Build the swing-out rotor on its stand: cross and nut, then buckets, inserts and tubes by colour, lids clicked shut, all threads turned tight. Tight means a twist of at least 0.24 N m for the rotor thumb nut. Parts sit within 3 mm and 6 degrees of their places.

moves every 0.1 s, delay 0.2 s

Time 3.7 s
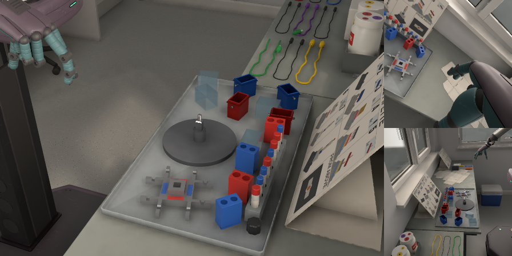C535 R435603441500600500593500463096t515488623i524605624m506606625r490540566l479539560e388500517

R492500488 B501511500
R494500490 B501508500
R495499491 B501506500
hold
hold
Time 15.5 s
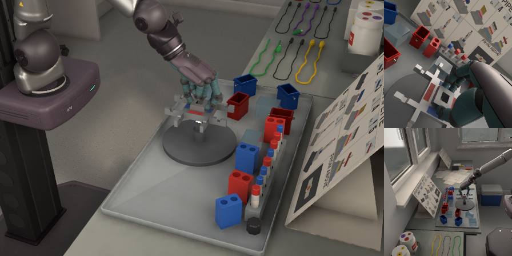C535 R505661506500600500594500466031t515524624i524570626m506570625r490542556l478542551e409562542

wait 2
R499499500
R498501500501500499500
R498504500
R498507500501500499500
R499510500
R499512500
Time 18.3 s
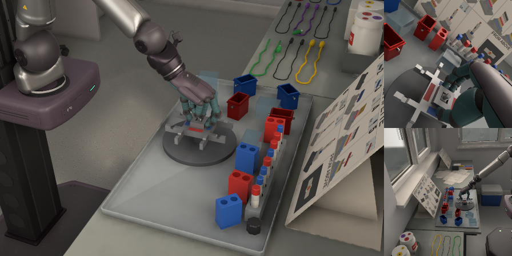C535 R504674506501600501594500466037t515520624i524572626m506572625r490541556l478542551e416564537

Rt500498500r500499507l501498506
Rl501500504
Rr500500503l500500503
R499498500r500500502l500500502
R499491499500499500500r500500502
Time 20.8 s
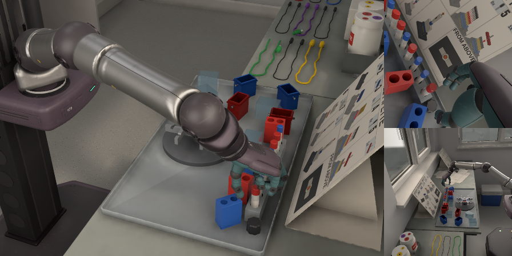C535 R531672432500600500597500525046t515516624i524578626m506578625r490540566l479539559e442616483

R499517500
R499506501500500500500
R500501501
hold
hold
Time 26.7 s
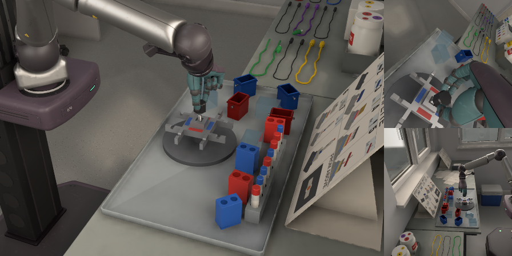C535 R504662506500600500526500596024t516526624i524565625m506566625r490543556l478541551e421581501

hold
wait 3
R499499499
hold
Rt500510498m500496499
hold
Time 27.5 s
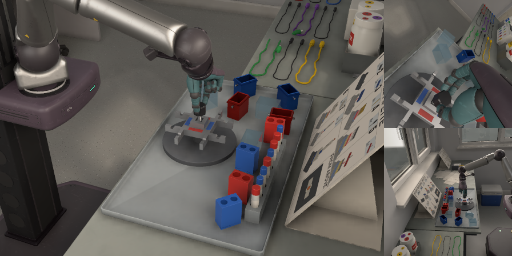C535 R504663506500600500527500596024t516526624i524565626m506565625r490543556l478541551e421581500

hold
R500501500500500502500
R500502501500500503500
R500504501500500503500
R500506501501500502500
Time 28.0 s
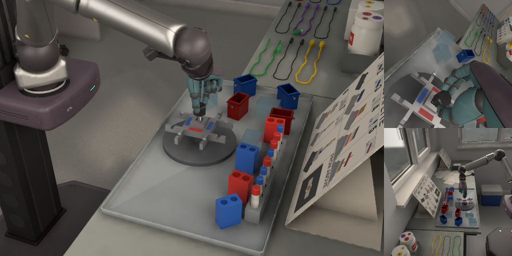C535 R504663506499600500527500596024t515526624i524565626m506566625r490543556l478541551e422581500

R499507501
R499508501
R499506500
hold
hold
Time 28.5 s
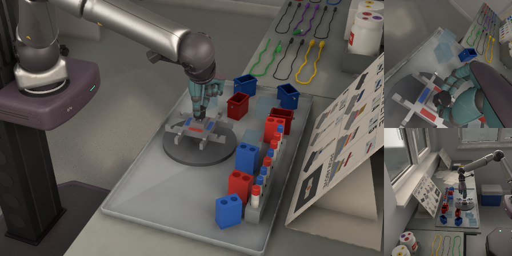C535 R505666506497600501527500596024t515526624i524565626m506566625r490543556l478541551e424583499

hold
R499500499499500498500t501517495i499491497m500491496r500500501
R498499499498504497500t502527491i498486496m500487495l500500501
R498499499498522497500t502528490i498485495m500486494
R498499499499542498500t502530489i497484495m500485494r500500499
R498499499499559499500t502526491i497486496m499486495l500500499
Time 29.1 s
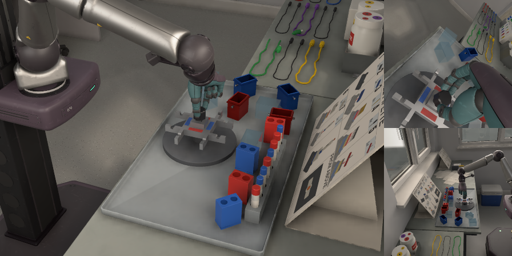C535 R505666506499600500529500596023t516528624i524565626m506566625r490543557l478541551e421581500

R498499499500566499500t503525492
R499500499499569499500t504523492i498488496m499488495
R499500499499567499500t503519494i499490497m500490496
R498500499499560499500t503514496i499492497m501492497
R498500499500551499500t502512497i499493498m501494498
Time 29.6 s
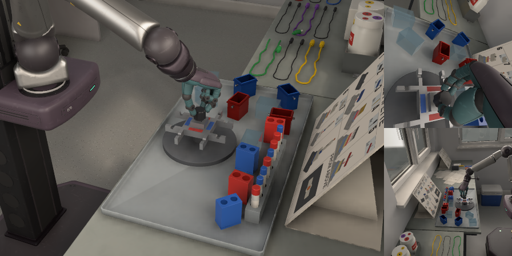C535 R504667506499600500590501544022t514528624i524565626m505565625r490543556l478541551e411568520

R498500499500544499500t502511497
R498500500500539500500t502513497i498491498m499491497
R498500500499535500500t503518495i497489497m499489496
R499500500499532500500t503521493i497487496m499487495
R499500500499530500500
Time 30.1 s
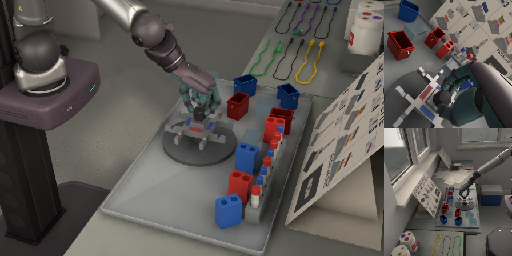C535 R504667506500600500597500476023t515527624i525565626m506566625r490543556l478541551e411563538

R499500500500530500500
R499500500500534500500
R499500500500537500500
R499499500499540500500
R499499500499546500500
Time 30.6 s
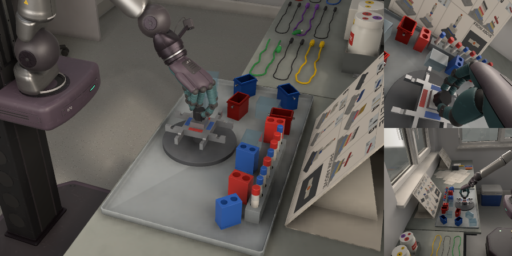C535 R504667506500600501577500437022t515528624i524565626m506566625r490543556l478541551e416563549

R499499499499555500500
R499499499499563500500
R500499500499567500500t502517495i498490497m500491496
R500499500499569500500t502514497i498492498m500493498
R500499500500569500500t502516496i498491498
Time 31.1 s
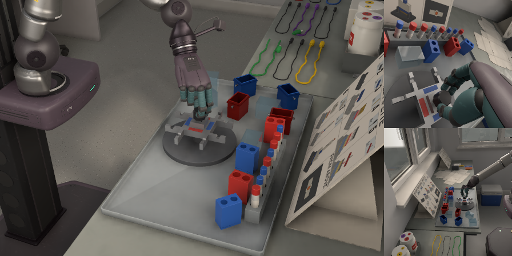C535 R505667506500600500516500401023t515527624i524564625m506565625r490543556l478541551e429567558

R500499500500569500500t503519495m500491497
R499500500501568500500t503520494i499490497
R500500500501568500500t503517495i499491497
R500500500501568500500t503514496i499492498m500493497
R500500500501555500500t503512497i498493498
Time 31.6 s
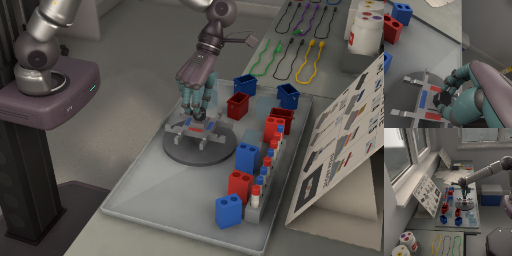C535 R505667506500600499427499431023t515527624i524564626m506565626r490543556l478541551e451581561

R500500499501534500500
Rt503513497
Rt503515496i499491497m500492497
Rt503516495m500491496
Rt503514496m500492497
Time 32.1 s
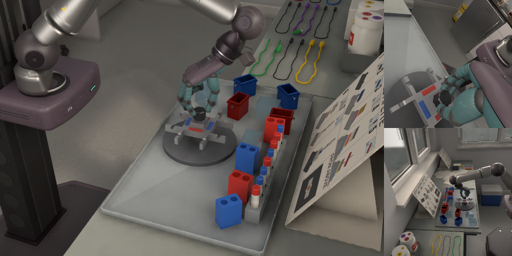C535 R505667506499600499401499483023t515527624i524565626m506566625r490543556l478541551e460588556

Rt502510497i499494498m500494498
R499500499t500503500i499498500m500498500
R500502499t500499500i500501500m500501500
Rt500496500i500503500m500503500
R499504500500495500500t500495500i500506500m500505500r500500501
R499503500500476500500t500494500i499508500m500506500r500499502l500499501e488488506
R498501500500455500500t500497500i499505499r500498506l501498505
R498499501501439500500t500499500i499501499m500502499r500499504l501499504
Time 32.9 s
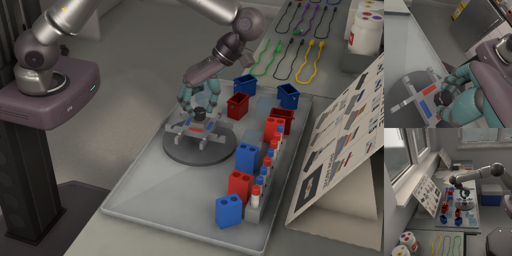C535 R505668506499600499402499481032t515523624i524570626m506570626r490543556l478541551e459587557

R498498500500432500500i500499500r500497505l501499506
R498499500500429500500m500499500r500498504
R499499500500428500500l500499504
R498499501500428500500r500500502l500500502
R498499501500429500500
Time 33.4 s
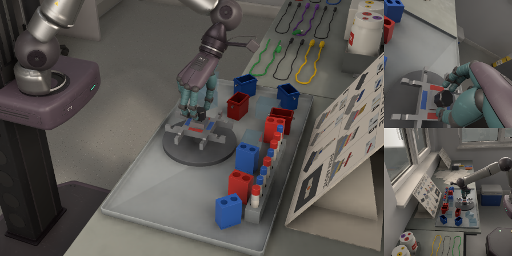C535 R505668506500600500450500413037t515521624i524573625m506573625r490539563l479539558e441573561

R498499501500429500500r500501501
R498499500500432500500r500501501
R498499500500441499500r500501501
R498499500500452499500
R498499499500460499500
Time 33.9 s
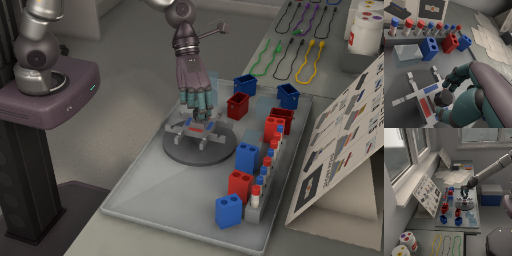C535 R505668506499600501545501411037t515521624i524572626m506572625r490540565l478539559e421564554

R498499499500464499500
R498499498500467499500
R499498498500469499500
R499498498499470499500
R499498499500470499500
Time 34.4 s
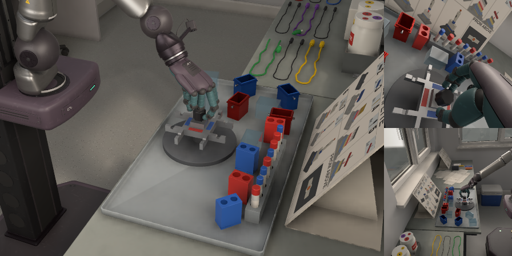C535 R504668506499600500586501449037t515521624i524572626m506572625r490540566l478539559e414563544

R499499499500469499500
R499499499500465499500
R500499499500460499500
R500498499500454499500
R500498499501445499500
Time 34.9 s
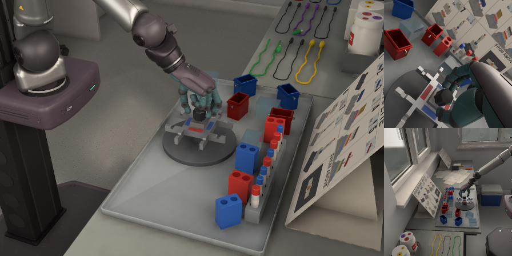C535 R504668506499600499600501491037t515521624i524572626m506572625r490540566l478539559e410564530

R499498499501437499500
R499499498501432499500
R499499498500430500500
R499500498500429500500
R499501499500429501500
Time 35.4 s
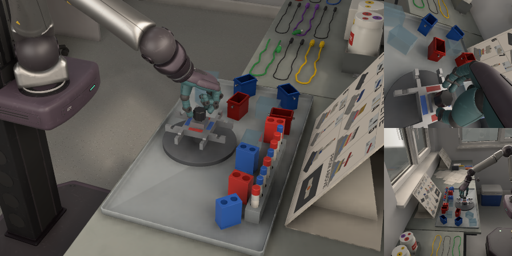C535 R505668506500600500575500566037t515521624i524572626m506572625r490540566l478539559e413575505

R499501499500429501500
R499501499500435501500
R499501499500454501500
hold
R499500501499491501500
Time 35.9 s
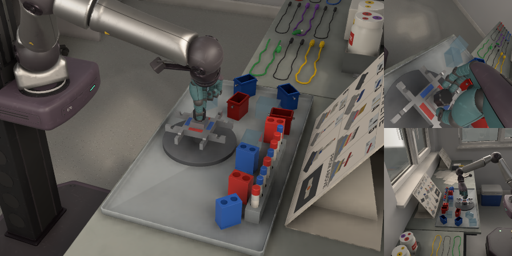C535 R505667505501600500487500599037t515521624i524572626m506572625r490540566l478539559e430591493

R499500501
hold
Ri500498500m500499500
Rt500504500i500494500m500495500
hold
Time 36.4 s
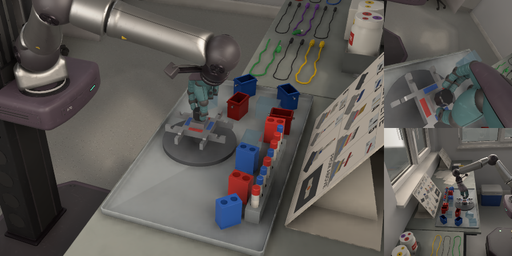C535 R505668505500600500474500597036t515521624i524572626m506572625r490540566l478539559e432592493

Rt500504500i500494500m500495500
Rt500504501i500499500m501500500
Rt500503500
Rt500504500
Rt501516495i499488497m499490497r500500499l501500499
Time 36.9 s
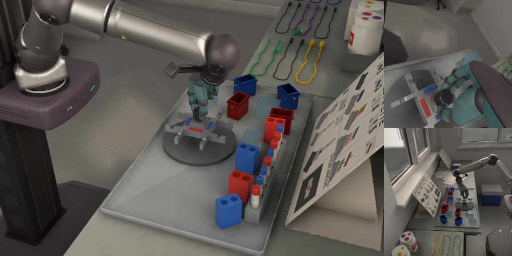C535 R505668506500600500474500597027t515526625i524568626m506569626r490540566l478539559e432592493

Rt503531488i497480494m499482493r500500497l501500497
Rt505538482i497476491m499478490
Rt504534484i497479492m499481491r500500497
Rt503532486i497479493m499481492r500500497l500500498
Rt503529488i496482494m499483493l501500498
Rt502524491i496484495m500486495r500500497l501501498
Rt502520493i497486496m500488496r500500497l500501498
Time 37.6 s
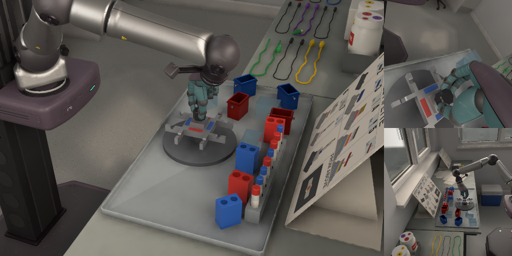C535 R504668506500600500474500597022t515529624i525565626m506567625r491540561l479539555e432592493

R499499500500514500500t501516495i498488497m500490497l500500498
R499499500500535500500t501514496i498489497m500491497r499501497l500500498
R499499500500555500500t501512497i498491498m499492498l500501498
R499499500500567499500t501511498i498492498m499493498
R499499500500571499500t502512497r500501499
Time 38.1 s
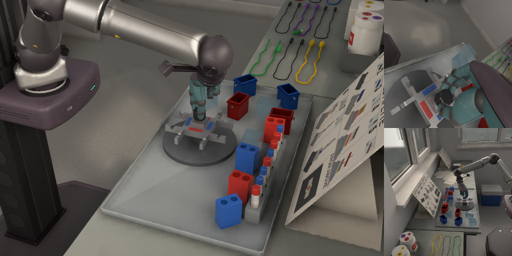C535 R504668506499600500503500600023t515528624i524565626m507567625r490541557l479540552e426588494

R499500499500573499500t502514496m500493497r500502499l500501499
R499500499500573500500t502513497
R499500499500572500500t501512497m500493498
R498499499499566499500t501515496i498491498m500492498
R498500499499558499500t502517495i498490497m500492497
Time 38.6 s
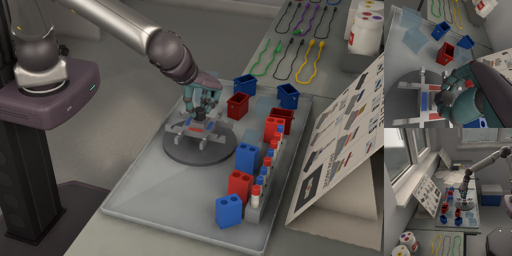C535 R504668506499600500586501551024t515527624i524565626m506567625r490543556l478542551e411571512

R498500499499550499500
R498500499499544499500t502514496
R498499499499538499500
R499499500499534499500t501517495i498489497m499490497
R499499500500531500500t502519494i498488496e508498531
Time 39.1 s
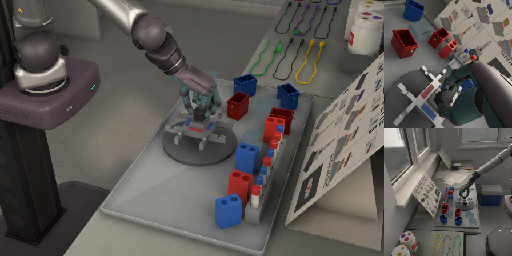C535 R504668506499600500598501481023t515528624i524566626m507567625r490543556l478542551e411563534

R499500500500530500500m499489496
R499500499500531500500
R499499499500534500500m500490496
R499499499499536500500
R499499499499538500500t502521493i498487496m500489495
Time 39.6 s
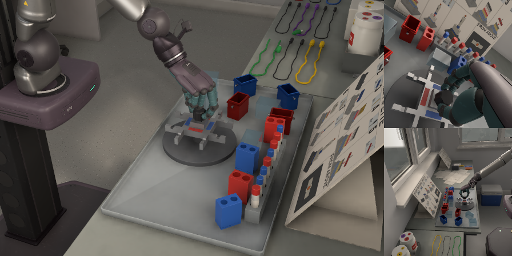C535 R504668506500600501580501441023t515528624i524565626m506567625r490543556l478542551e415563546

R499499499499546500500
R499499499499556500500m499488496
R499499499499565500500t502522493i498486496
R499499499499570500500m499488496
R499499499499572500500t502521493i498488496m500489496
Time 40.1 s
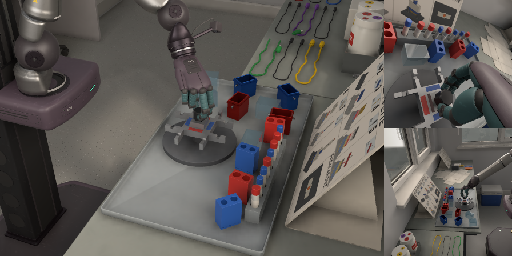C535 R505668506499600501525501403023t515528624i524565626m506566625r490543556l478542551e426566555

R499499500499572500500t502520494i498489497m500491496e557530508
R499499500499572500500t502517495i499491497m500492497
R499500500500571500500t502515496i499492498m499493498
R499500500500555500500t502514497i499493498
R499499500501533500500t503513497m500494498
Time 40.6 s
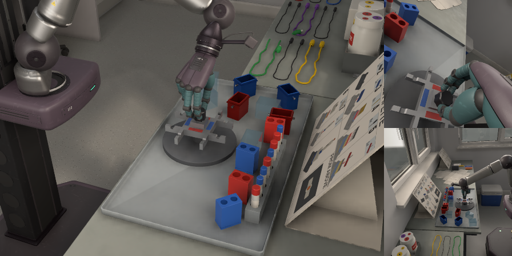C535 R505668506500600499431499428023t514527624i524564626m506566626r490543556l478542551e448578558

R499499500501514500500t503512497
Rt503511497i498494498
hold
Rt502512497
Rt501508498i499495499m500496498
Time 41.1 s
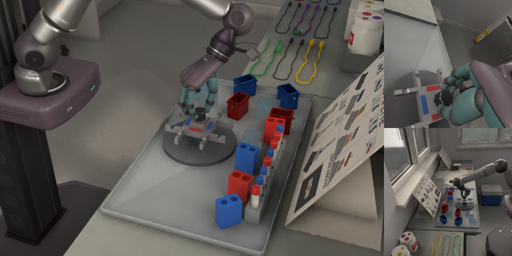C535 R505668506500600499413499451024t515527624i524565626m507566626r490543556l478542551e454582557

Rt500502500i500499500m500499500
Rt500498500i500501500m500501500
Rt500496500i500503500m500503500
Rt500494500i500507500m500506500r500500501l500500501
Ri500507499m500506499r500500503l500498504
Rt500498500i500504499m500503499r500499504l500499503
Rr500498507l501498505
Ri500499500r500499504l500500503
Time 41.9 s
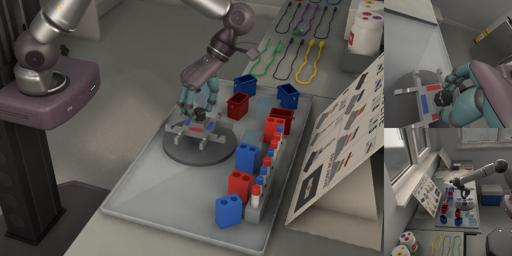C535 R505668506500600500413500450037t515521624i524573625m507573625r490542558l478541553e454582557

Rm499499500r500501504l500500503
R499500500500494500500r500500502l500500502
R498500500500474500500r500500502
R498499500500452500500
R498499500500437500500r500499501l501500501
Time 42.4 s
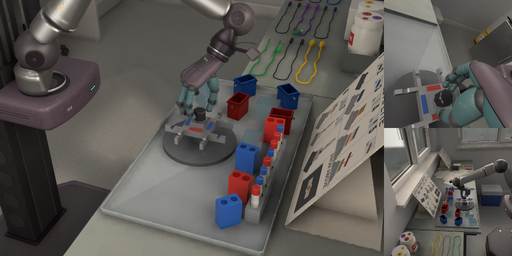C535 R505668506500600500415499447036t515521624i524572625m506573625r490541564l478540558e453581557

R498499500500430500500r500499501
R499499500500428500500
R499499501500428500500r500500501l500499501
R498499501500428500500
R498499501500431500500
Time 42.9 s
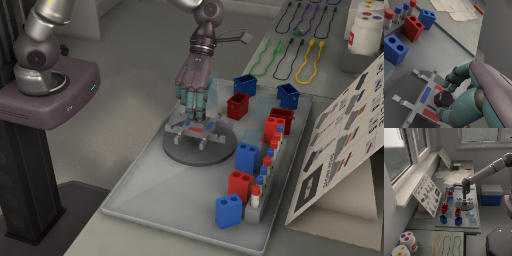C535 R505668506500600500486500401036t515521624i524572625m506572625r490540566l479540559e432568557

R497499501500441499500
R498499500500451499500
R498499500500458499500
R499499499500463499500
R499498498500466499500
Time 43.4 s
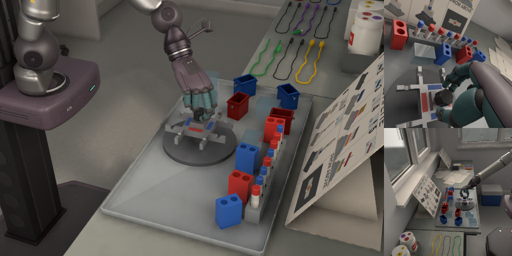C535 R504668506499600500567501425036t515521624i524572625m506572625r490540566l478539560e417563549

R499498498500469499500
R498498498499470499500
R499499499499470499500
R499499499500468500500e491504466
R499499499500464500500
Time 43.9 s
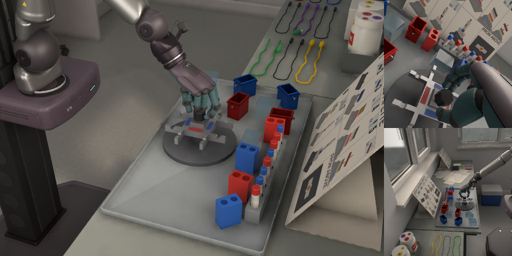C535 R504668506499600500593501463036t515521624i524572625m506572625r490540566l478539560e412563538

R500499499501461500500
R500498499501457499500
R500498499501448499500
R499498499501438499500
R499499498501432499500
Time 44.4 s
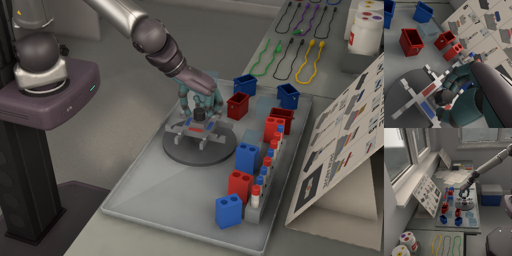C535 R504668506499600500599501515036t515521624i524572625m506572625r490540566l478539560e410567521

R499499498501429499500
R499500498500429500500
R499500499500428500500
R499501500500428501500
R499501499500434501500
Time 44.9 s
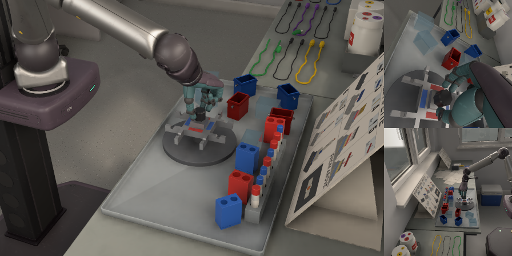C535 R505668506500600500544500590036t515521624i524572625m506572625r490540566l478539560e419582497

R500501500500453501500
hold
hold
R499500500
hold
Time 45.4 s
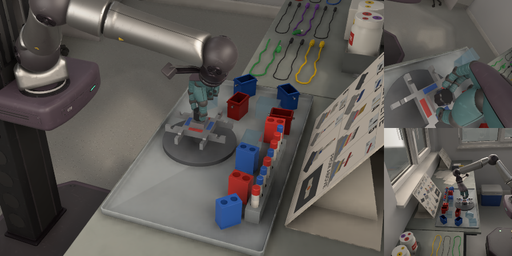C535 R505668505500600501475499597036t515521624i524572625m506572625r490540566l478539560e432593492

Rt500501500
Rt500505500i500496500m500496500
R499500501499500500500
Rt500504500i500496500m500496500
Rt500504500i500495500m500496500
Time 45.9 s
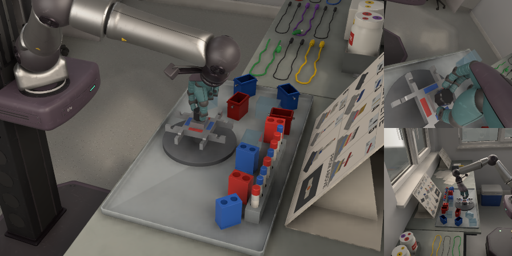C535 R505668505500600500474500597030t515525624i524570625m506570625r490540566l478539560e432593493

R499499500t500504500m500496500
Rt501509498i499496499m500496499r500500499
Rt503526490i498488496m500488495r500500497l501501498
Rt505540481i497480493m500481491
Rt504537482r500500497l501500497
Rt504536483i497479493m499480491r500500497l500500498
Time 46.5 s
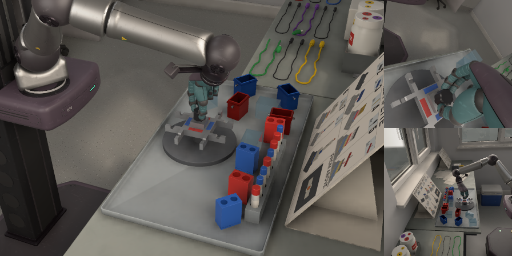C535 R505668505500600499474500597022t515529624i524567625m506567625r490540565l479539558e432593493

Rt504534485i497481494m499481492r500500497l500500498
Rt503530487i497483494m499483493r500500497l500500498
R499500500500514500500t503526490i497486496m500486495r500500497l501501498
R498500500500536500500t502521493i497489497m499489496l500501498
R498499500500556500500t502517495i498491498m499491497r500501497l500501498
